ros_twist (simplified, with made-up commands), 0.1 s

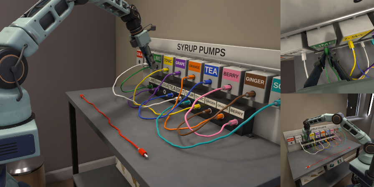R 702 332 1031, 48 -1 -88, 0 -100 1, 15. Base. Camera 49 -726 1221, 47 84 -27, 88 -48 2

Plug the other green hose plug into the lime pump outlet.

twist: {linear: {x: 0.038, y: -0.001, z: 0.003}, angular: {x: 0.00, y: 0.00, z: 0.00}}
gripper: {position: 0.000}
cmd_vel: {linear: {x: 0.000, y: 0.000}, angular: {z: 0.00}}
